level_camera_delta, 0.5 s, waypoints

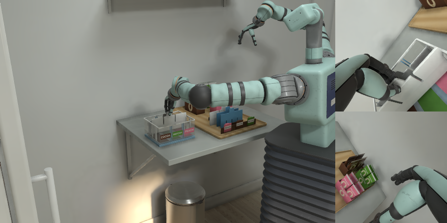R 425 285 1905, 0 100 0, -71 0 70, 81, tips 13 -10 103, 18 89 104, 3 90 105. L -6 571 1605, -12 99 5, 46 10 -88, 0, tips 12 -33 104, 20 -46 105, 6 -45 105. Base. Camera 701, -1 33 94, 100 2 0

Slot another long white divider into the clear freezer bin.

R500500500500500500500 L500521499500500500504t500503501i500498500m500497500
